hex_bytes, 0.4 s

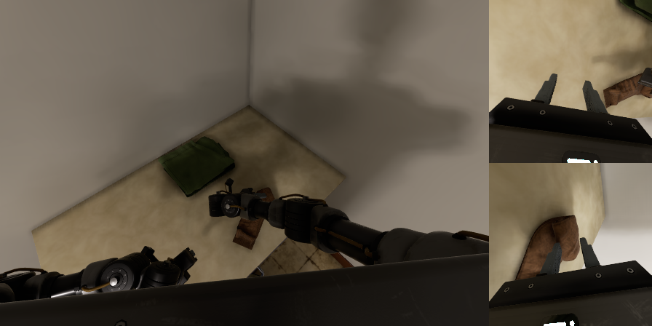R 65 778 360, 74 56 37, 50 -83 24, 36. L -197 718 116, -3 93 38, 77 -22 60, 51. Base. Head -5 55. Camera 1629, 0 82 57, 100 0 0

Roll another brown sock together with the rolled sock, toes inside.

7F38146D0A1B8798219D38008008008008008008A7800800800800800
